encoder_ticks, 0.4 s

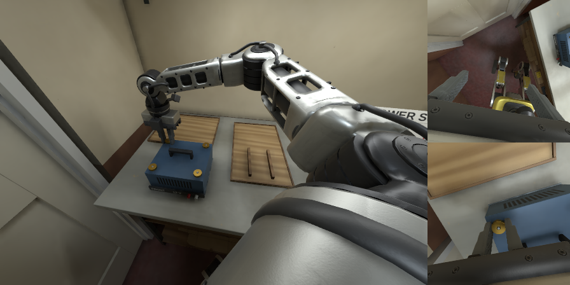R joints 99 37 -107 82 -81 80 99, 515 -204 99, 0 0 -100, -82 -57 0, 23. L joints 155 50 -111 116 -41 101 -117, 282 192 366, 0 0 -100, 0 -100 0, 110. Torso joints 350. Base. Head -42 42. Camera 102 -57 450, 55 -50 -67, -67 -74 0
3174,2468,829,2986,1126,2953,3177,23,3807,2613,787,3370,1581,3192,722,110,350,0,0,2048,1565,2524

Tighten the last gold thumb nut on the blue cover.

3191,2459,800,2980,1146,2942,3751,0,3806,2614,786,3371,1580,3191,722,110,351,0,0,2048,1566,2524
